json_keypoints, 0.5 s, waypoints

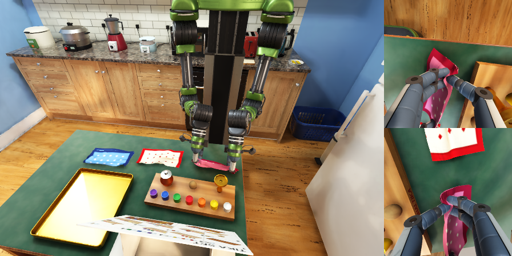R 555 -87 859, -2 -1 -100, -99 12 1, 0, tips 0 -4 141, 12 6 144, -12 7 144. L 582 70 862, -2 -1 -100, 100 -1 -2, 0, tips 0 5 141, 12 -6 144, -12 -6 144. Base. Camera 1145 -20 1534, -77 -12 -63, -15 99 0
{"right": {"points": [557.3, -86.5, 979.0, 565.3, -88.5, 858.8, 545.4, -86.1, 859.1], "thumb": [0.0, -4.3, 141.4], "index": [11.5, 6.3, 144.0], "middle": [-11.5, 6.7, 144.5]}, "left": {"points": [583.7, 70.3, 981.7, 591.6, 69.4, 861.6, 571.6, 69.6, 861.9], "thumb": [0.0, 4.9, 141.1], "index": [11.5, -5.9, 143.9], "middle": [-11.5, -6.4, 143.8]}, "base": [0.0, 0.0, 0.000]}

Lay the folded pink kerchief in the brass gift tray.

{"right": {"points": [501.4, -86.7, 1060.7, 511.3, -88.1, 940.7, 491.4, -86.7, 940.7], "thumb": [0.0, 12.3, 131.9], "index": [11.5, -7.1, 137.3], "middle": [-11.5, -9.1, 136.5]}, "left": {"points": [500.8, 74.8, 1060.3, 510.7, 75.1, 940.3, 490.8, 73.7, 940.3], "thumb": [0.0, -11.3, 131.9], "index": [11.5, 7.7, 137.7], "middle": [-11.5, 7.0, 137.6]}}
